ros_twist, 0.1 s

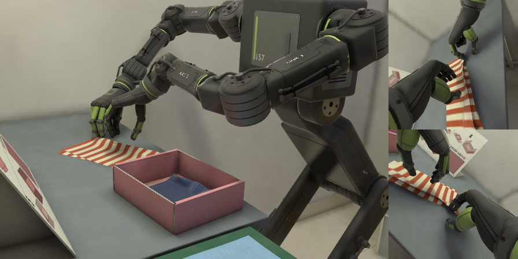R 422 -335 23, 21 19 -96, 92 30 26, 28, tips 15 25 124, 24 68 126, 6 68 125, -10 40 66, -21 39 60. L 419 -210 59, 17 -1 -99, -60 79 -11, 36, tips 15 -21 124, 21 -72 125, 4 -73 125, -12 -73 122, -28 -75 109. Base. Camera 888 835 438, -53 -79 -31, -84 54 3

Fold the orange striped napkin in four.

right_twist: {linear: {x: 0.000, y: 0.000, z: 0.000}, angular: {x: 0.00, y: 0.00, z: 0.00}}
right_gripper: {position: 0.029}
right_thumb: {thumb_x: 0.000, thumb_y: 0.000, thumb_z: 0.000}
right_index: {index_x: 0.000, index_y: 0.000, index_z: 0.000}
right_middle: {middle_x: 0.000, middle_y: 0.000, middle_z: 0.000}
right_ring: {ring_x: 0.000, ring_y: 0.000, ring_z: 0.000}
right_little: {little_x: 0.000, little_y: 0.000, little_z: 0.000}
left_twist: {linear: {x: 0.021, y: -0.044, z: -0.013}, angular: {x: 0.18, y: 0.23, z: -0.51}}
left_gripper: {position: 0.036}
left_thumb: {thumb_x: 0.000, thumb_y: 0.000, thumb_z: 0.000}
left_index: {index_x: 0.000, index_y: 0.000, index_z: 0.000}
left_middle: {middle_x: 0.000, middle_y: 0.000, middle_z: 0.000}
left_ring: {ring_x: 0.000, ring_y: 0.000, ring_z: 0.000}
left_little: {little_x: 0.000, little_y: 0.000, little_z: 0.000}
cmd_vel: {linear: {x: 0.000, y: 0.000}, angular: {z: 0.00}}
